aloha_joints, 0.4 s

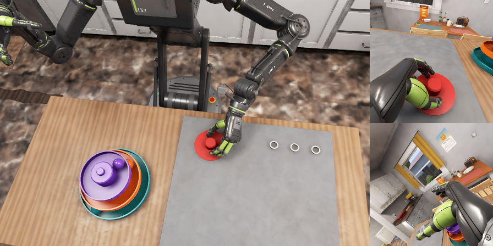R joints 44 31 20 120 -102 78 -107, 454 -229 443, 22 98 -5, 96 -21 17, 96, tips 15 -12 123, 21 106 124, 4 106 125, -13 107 122, -28 104 102. L joints 8 64 -24 114 37 -31 82, 501 272 31, 33 -62 -71, -92 -38 -9, 58, tips 15 -10 124, 24 -83 125, 6 -83 126, -10 -40 67, -21 -39 60. Torso joints 458. Base. Camera 859 327 939, -42 -16 -89, -19 98 -9
[0.138, 1.123, -0.423, 1.985, 0.642, -0.541, 1.431, 0.60, 0.015, -0.010, 0.124, 0.024, -0.083, 0.125, 0.006, -0.083, 0.126, -0.010, -0.040, 0.067, -0.021, -0.039, 0.060, 0.766, 0.545, 0.341, 2.086, -1.774, 1.353, -1.867, 1.00, 0.015, -0.012, 0.123, 0.021, 0.106, 0.124, 0.004, 0.106, 0.125, -0.013, 0.107, 0.122, -0.028, 0.104, 0.102, 0.458, 0.000, 0.000, 0.000]

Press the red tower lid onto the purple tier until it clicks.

[0.135, 1.120, -0.421, 1.985, 0.637, -0.541, 1.432, 0.39, 0.015, -0.022, 0.124, 0.024, -0.071, 0.125, 0.006, -0.071, 0.126, -0.010, -0.040, 0.067, -0.021, -0.039, 0.060, 0.766, 0.544, 0.341, 2.086, -1.774, 1.352, -1.867, 1.00, 0.015, -0.012, 0.123, 0.021, 0.106, 0.124, 0.004, 0.106, 0.125, -0.013, 0.107, 0.122, -0.028, 0.104, 0.102, 0.458, 0.000, 0.000, 0.000]
